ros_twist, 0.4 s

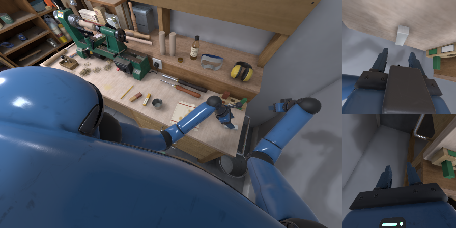R 710 -375 303, 55 -3 -84, -35 90 -26, 41. L 517 -167 265, 19 -68 -71, 96 27 0, 59. Base. Camera 88 29 902, 43 22 -88, 46 -89 0

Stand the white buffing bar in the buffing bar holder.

right_twist: {linear: {x: 0.000, y: 0.000, z: 0.000}, angular: {x: 0.00, y: 0.00, z: 0.00}}
right_gripper: {position: 0.041}
left_twist: {linear: {x: 0.000, y: 0.003, z: -0.044}, angular: {x: 0.00, y: 0.00, z: 0.00}}
left_gripper: {position: 0.059}
cmd_vel: {linear: {x: 0.000, y: 0.000}, angular: {z: 0.000}}
